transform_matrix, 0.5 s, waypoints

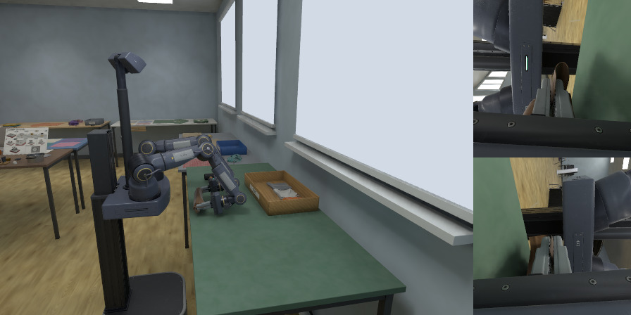R 333 -168 54, -98 5 -17, -17 1 98, 4. L 344 72 54, -98 4 -17, 17 -1 -99, 4. Base. Camera 260 -1587 688, 19 95 -25, 98 -19 0
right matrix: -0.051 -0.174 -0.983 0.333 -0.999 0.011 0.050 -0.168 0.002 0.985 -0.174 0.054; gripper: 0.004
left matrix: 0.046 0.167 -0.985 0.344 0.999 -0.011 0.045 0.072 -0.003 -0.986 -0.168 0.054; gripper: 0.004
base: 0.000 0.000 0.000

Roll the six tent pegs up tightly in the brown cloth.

right matrix: -0.051 -0.176 -0.983 0.335 -0.999 0.010 0.050 -0.168 0.001 0.984 -0.176 0.052; gripper: 0.000
left matrix: 0.047 0.167 -0.985 0.347 0.999 -0.012 0.045 0.072 -0.004 -0.986 -0.167 0.051; gripper: 0.000
